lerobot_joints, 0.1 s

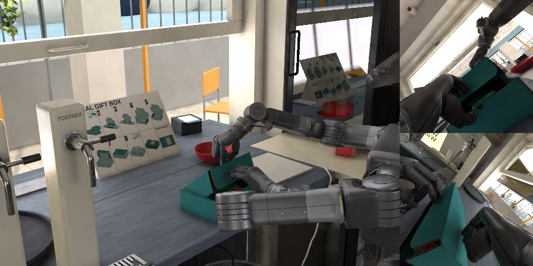R joints 74 35 -59 77 98 -61 -32, 585 -104 121, 12 25 -96, 42 86 28, 0, tips 21 44 80, 17 49 125, 6 43 74, -10 40 66, -22 39 60. L joints 83 24 -112 124 -24 -91 104, 474 -13 103, 82 -18 -54, -52 17 -84, 52, tips 15 -13 124, 21 -80 125, 4 -79 125, -12 -81 122, -28 -83 109. Torso joints 378. Base. Camera -116 1232 729, 48 -82 -31, -86 -50 -2
{"right_j1.pos": 74.2, "right_j2.pos": 35.4, "right_j3.pos": -58.6, "right_j4.pos": 76.7, "right_j5.pos": 97.9, "right_j6.pos": -60.9, "right_j7.pos": -31.8, "right_grip.pos": 0, "right_thumb_x.pos": 21.2, "right_thumb_y.pos": 43.8, "right_thumb_z.pos": 80.4, "right_index_x.pos": 16.9, "right_index_y.pos": 49.5, "right_index_z.pos": 125.0, "right_middle_x.pos": 6.0, "right_middle_y.pos": 43.5, "right_middle_z.pos": 74.0, "right_ring_x.pos": -10.3, "right_ring_y.pos": 40.3, "right_ring_z.pos": 65.9, "right_little_x.pos": -22.3, "right_little_y.pos": 38.7, "right_little_z.pos": 59.9, "left_j1.pos": 82.7, "left_j2.pos": 23.9, "left_j3.pos": -111.6, "left_j4.pos": 123.9, "left_j5.pos": -24.0, "left_j6.pos": -91.1, "left_j7.pos": 103.5, "left_grip.pos": 54, "left_thumb_x.pos": 14.8, "left_thumb_y.pos": -12.8, "left_thumb_z.pos": 124.2, "left_index_x.pos": 20.7, "left_index_y.pos": -80.0, "left_index_z.pos": 125.3, "left_middle_x.pos": 4.2, "left_middle_y.pos": -79.4, "left_middle_z.pos": 125.5, "left_ring_x.pos": -12.3, "left_ring_y.pos": -80.8, "left_ring_z.pos": 122.0, "left_little_x.pos": -27.8, "left_little_y.pos": -83.1, "left_little_z.pos": 108.9, "t1.pos": 378.2, "forward.pos": 0.0, "left.pos": 0.0, "turn_left.pos": 0.0}

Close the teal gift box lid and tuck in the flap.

{"right_j1.pos": 73.9, "right_j2.pos": 35.7, "right_j3.pos": -59.1, "right_j4.pos": 77.7, "right_j5.pos": 97.0, "right_j6.pos": -60.4, "right_j7.pos": -30.6, "right_grip.pos": 0, "right_thumb_x.pos": 21.1, "right_thumb_y.pos": 44.6, "right_thumb_z.pos": 80.4, "right_index_x.pos": 16.1, "right_index_y.pos": 52.1, "right_index_z.pos": 125.6, "right_middle_x.pos": 6.0, "right_middle_y.pos": 43.5, "right_middle_z.pos": 74.0, "right_ring_x.pos": -10.3, "right_ring_y.pos": 40.4, "right_ring_z.pos": 65.8, "right_little_x.pos": -22.3, "right_little_y.pos": 38.7, "right_little_z.pos": 59.9, "left_j1.pos": 81.5, "left_j2.pos": 23.6, "left_j3.pos": -112.2, "left_j4.pos": 121.8, "left_j5.pos": -25.8, "left_j6.pos": -90.2, "left_j7.pos": 104.5, "left_grip.pos": 54, "left_thumb_x.pos": 14.8, "left_thumb_y.pos": -12.6, "left_thumb_z.pos": 124.3, "left_index_x.pos": 21.4, "left_index_y.pos": -80.6, "left_index_z.pos": 125.7, "left_middle_x.pos": 4.1, "left_middle_y.pos": -79.9, "left_middle_z.pos": 125.8, "left_ring_x.pos": -12.4, "left_ring_y.pos": -80.8, "left_ring_z.pos": 122.1, "left_little_x.pos": -27.5, "left_little_y.pos": -82.7, "left_little_z.pos": 108.8, "t1.pos": 378.1, "forward.pos": 0.1, "left.pos": -0.1, "turn_left.pos": 0.0}
